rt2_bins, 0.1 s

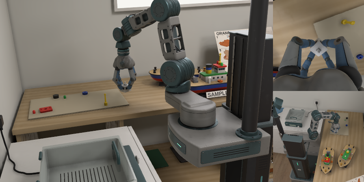R 256 -437 85, 0 0 -100, 48 -88 0, 39, tips 0 -29 156, 29 0 157, 0 29 157, -29 0 156. Base. Camera 548 1013 557, -22 -92 -32, -97 25 -4

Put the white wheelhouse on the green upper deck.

0 109 121 136 128 128 115 217 128 128 128 128 128 128 128 128 128 128 128 128 128 128 128
